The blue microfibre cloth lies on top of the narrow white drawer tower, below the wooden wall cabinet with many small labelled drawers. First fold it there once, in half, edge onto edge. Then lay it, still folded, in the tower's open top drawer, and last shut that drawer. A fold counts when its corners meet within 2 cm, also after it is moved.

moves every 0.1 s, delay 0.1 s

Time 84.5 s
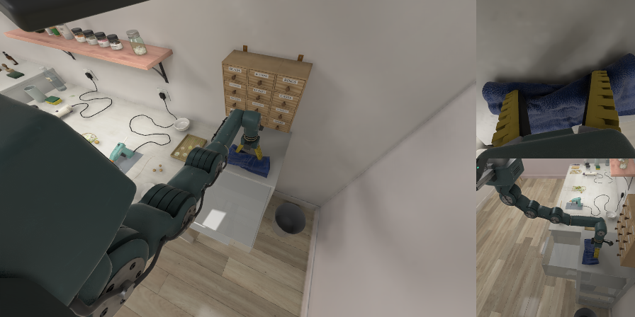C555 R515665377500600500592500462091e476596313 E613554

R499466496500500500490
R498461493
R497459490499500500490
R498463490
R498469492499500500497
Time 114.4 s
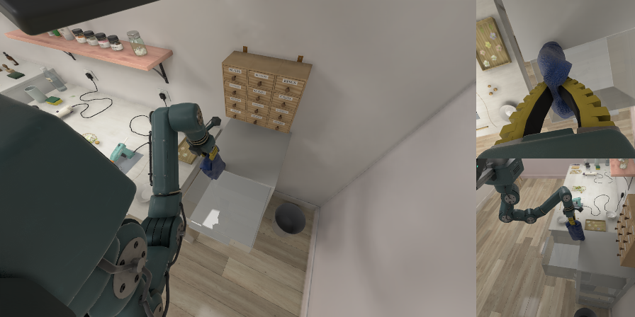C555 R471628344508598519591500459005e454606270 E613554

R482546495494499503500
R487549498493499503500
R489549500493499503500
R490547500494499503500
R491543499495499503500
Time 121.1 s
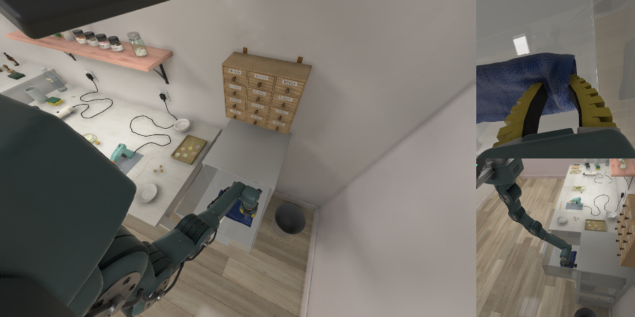C555 R514720318500600500592500462029e468624273 E613554

R499482500
R499475500
R497470500
R494466499
R488462498
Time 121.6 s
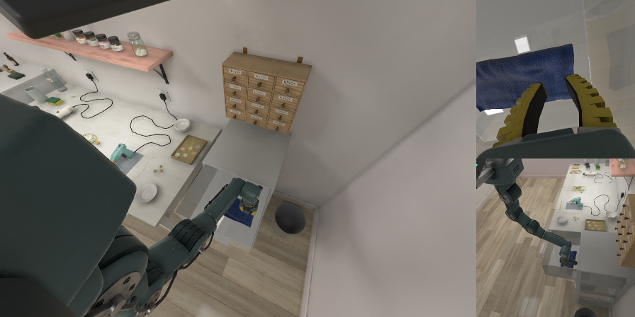C555 R513708318500600500592500462033e464622267 E613554

R483458498
R481456498
R481455497499500500497
R481456497
R482458497
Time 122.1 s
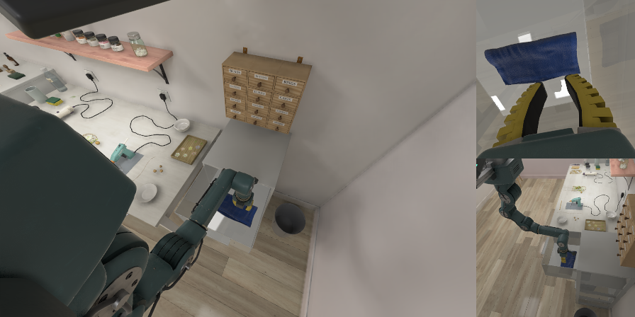C555 R504684317501600500592499462032e457618257 E613554

R485463497
R487470498
R491480499
R495488499
R498495500
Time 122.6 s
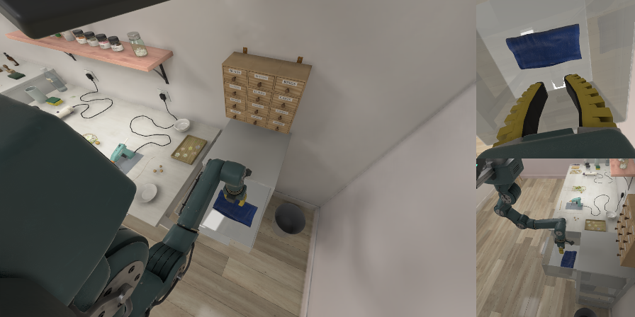C555 R498669316501600500592499462031e455615254 E613554

R499499500
hold
hold
R498500495
R495500489500500500497
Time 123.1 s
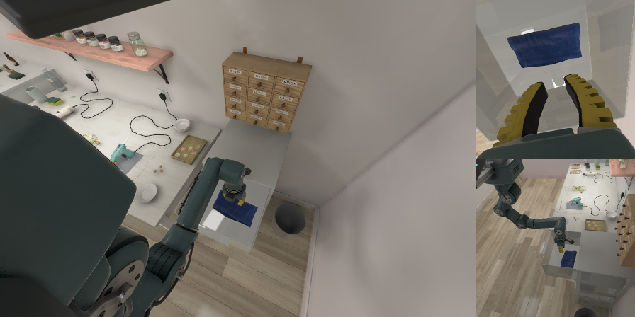C555 R497667315501600500592499462031e455615253 E613554

R491500478
R488500469
R483501459
R480501453500500501497
R479501450
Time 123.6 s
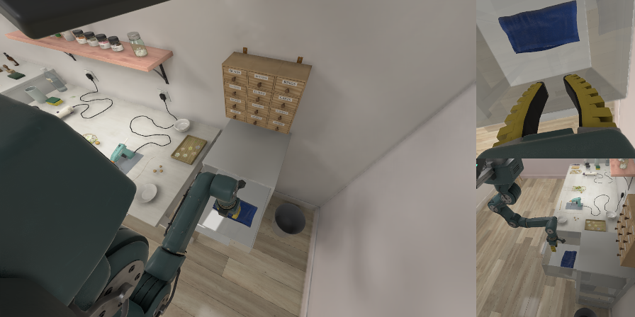C555 R489667297500600500592500462028e447612234 E613554

R480500450500500500500e480505451
R480500450
R479502450499500500497
R481510454
R484521461
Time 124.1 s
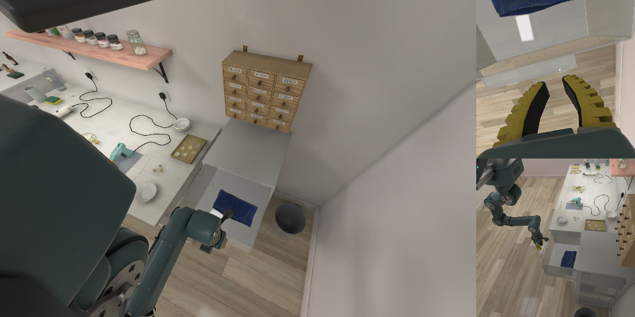C555 R478667270501600500592499462026e437609207 E613554

R490534477
R497541493
R503534507
R506522514
R508511520
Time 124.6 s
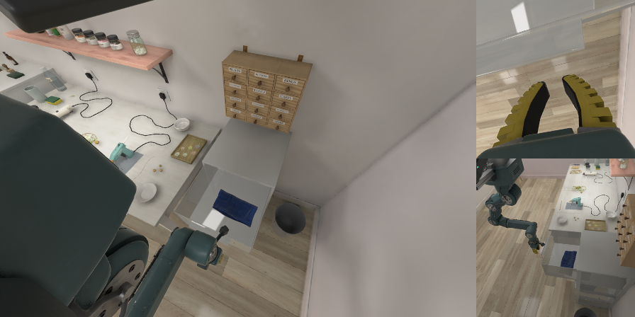C555 R477685267500600500592500462026e436612206 E613554

R509504523
R510500524
R511499526
R514499533
R516499539501500500500
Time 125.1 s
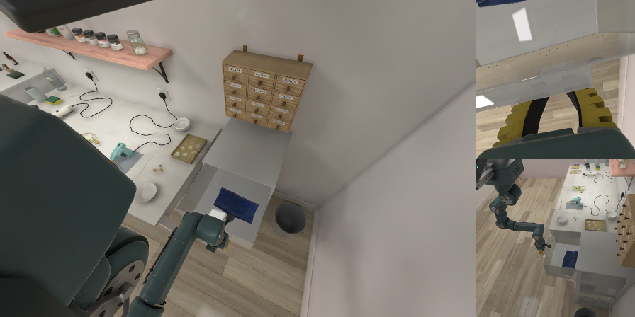C555 R482686280500600500592500462026e441621219 E613554

R517499541
R517499541
R517499542
R517499542
R517499541
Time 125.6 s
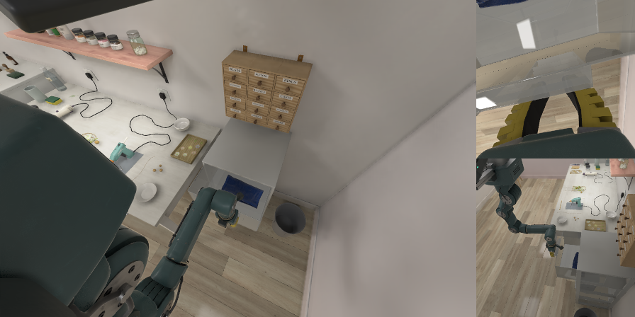C555 R492686302500600500592500461026e450629240 E613554

R517499541
R517499541
R517499540
R516499538
R514499534
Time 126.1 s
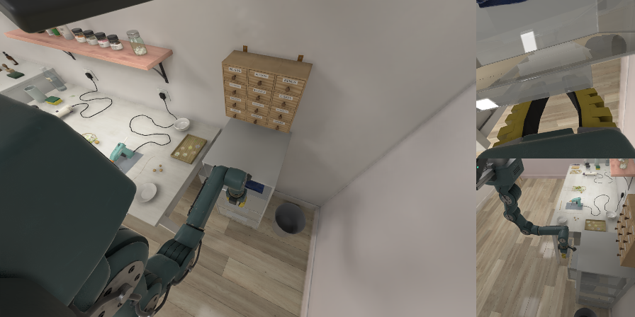C555 R501686324500600500592500461026e459629262 E613554

R510499525
R506499515
R502499507
R501499503
hold
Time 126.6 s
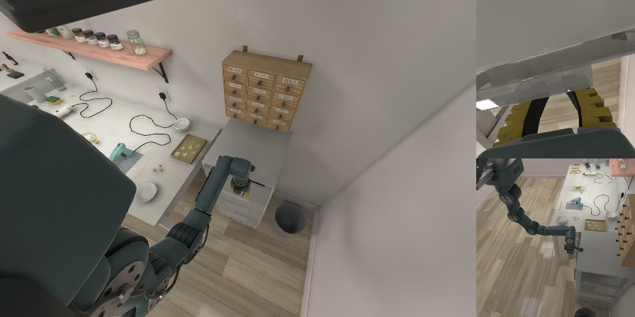C555 R504686331500600500592500461026e461628269 E613554

hold
R501499502
R502499504
R502499506
R503500507
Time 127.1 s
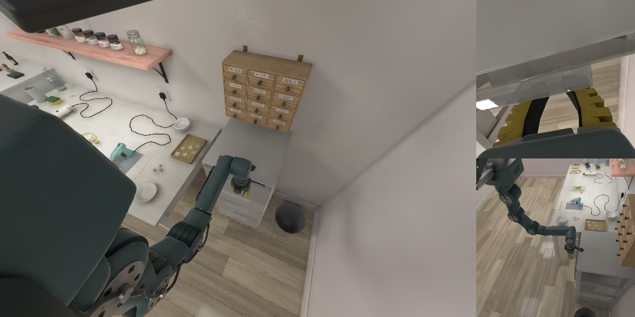C555 R504686332500600500592500461026e462628270 E613554

R503500506
R502500505
R502500504
R502500505
R502500505
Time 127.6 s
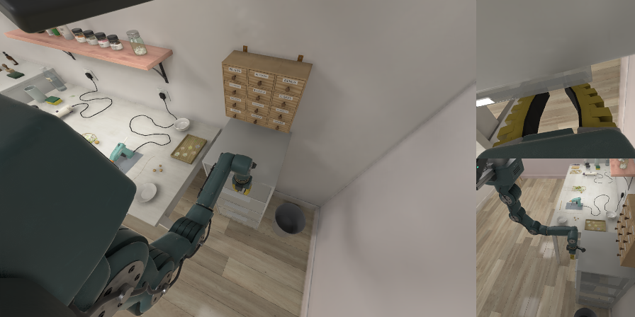C555 R505685335500600500592500462026e463627273 E613554

R502500505
R502500505
R503500507
R503500509
R500500502
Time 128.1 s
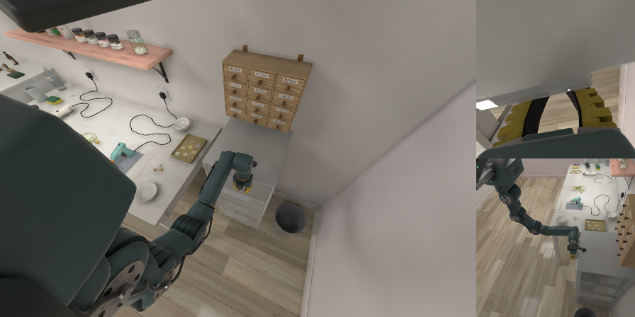C555 R506685336500600500592500461026e464627275 E613554

hold
hold
hold
hold
hold
R499499498
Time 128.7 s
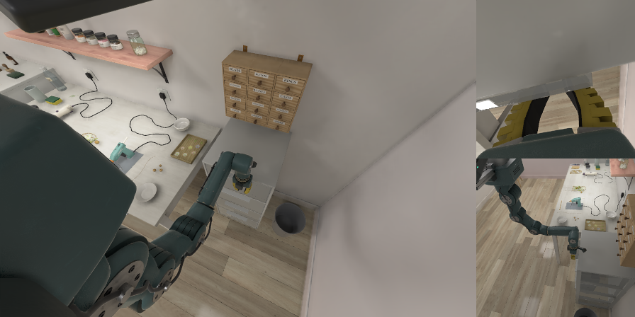C555 R506685336500600500592500461026e464627274 E613554

R496497493500500500508
R492495482
R489492473500500500518
R488483469
R487473468499500501509
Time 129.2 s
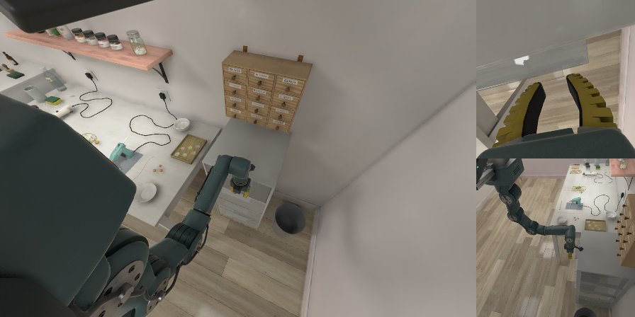C555 R502682327501600501592500461045e459629264 E613554

R489464473
R492459479499500500505
R494462485
R495469488
R497478492
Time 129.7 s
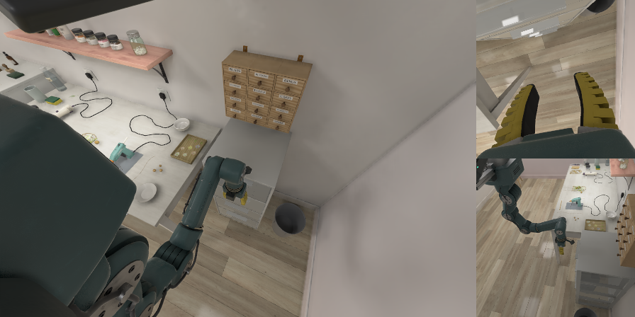C555 R497664316501600501592499461059e456627256 E613554

R498487495
R499494498
hold
hold
Re499496497
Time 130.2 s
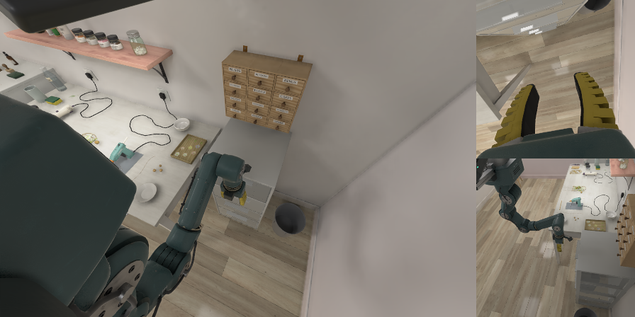C555 R496658314501600500592499461059e456624255 E613554

hold
hold
hold
R500500500
hold
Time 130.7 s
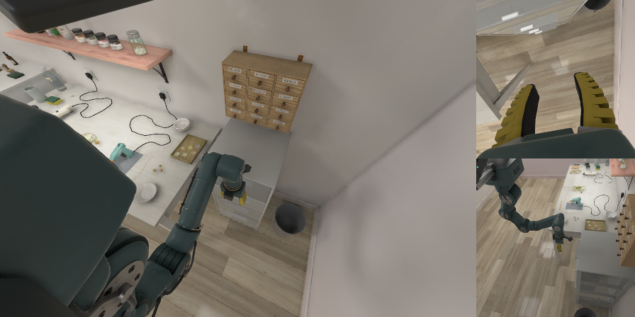C555 R496658313500600500592499461059e456624255 E613554

hold
hold
hold
hold
hold
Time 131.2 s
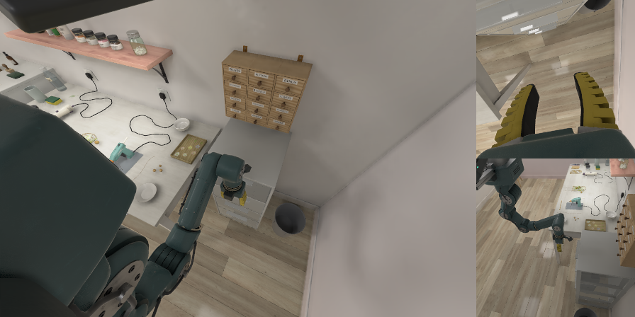C555 R496658313500600500592500461059e456624255 E613554

done
